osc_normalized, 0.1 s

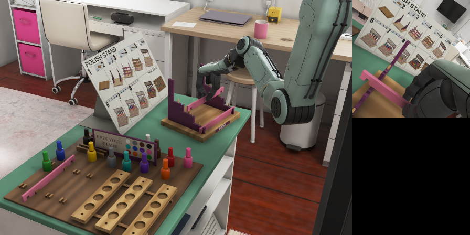R 268 -497 125, 8 -6 -99, 74 -66 11, 1, tips 20 45 148, 31 65 150, 9 65 150, -13 52 67. Base. Camera 480 900 803, -6 -87 -48, -100 6 2

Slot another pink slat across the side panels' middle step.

[-0.016, -0.015, -0.035, 0.001, 0.005, -0.009, 1.00, 0.000, 0.000, 0.000, 0.000, 0.000, 0.000, 0.000, 0.000, 0.000, 0.000, 0.000, 0.000, 0.000, 0.000, 0.000]
